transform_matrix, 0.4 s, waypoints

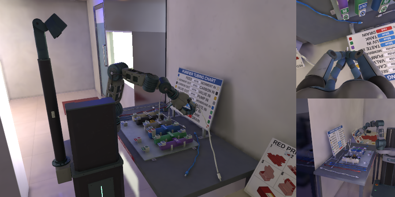R -130 -579 250, 2 -72 -70, 50 -60 63, 4, tips 0 -9 158, 10 0 159, 0 14 156, -14 0 157. Base. Camera -1115 132 728, 87 -38 -32, -41 -91 -2
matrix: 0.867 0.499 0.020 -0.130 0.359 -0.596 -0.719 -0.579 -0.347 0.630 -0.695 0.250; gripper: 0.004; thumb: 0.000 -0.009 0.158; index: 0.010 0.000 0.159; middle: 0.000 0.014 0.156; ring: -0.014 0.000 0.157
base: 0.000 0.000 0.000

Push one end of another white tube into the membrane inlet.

matrix: 0.746 0.665 0.033 -0.021 0.513 -0.543 -0.665 -0.579 -0.424 0.513 -0.746 0.210; gripper: 0.000; thumb: 0.000 -0.001 0.154; index: -0.001 0.000 0.153; middle: 0.000 0.008 0.154; ring: -0.008 0.000 0.154
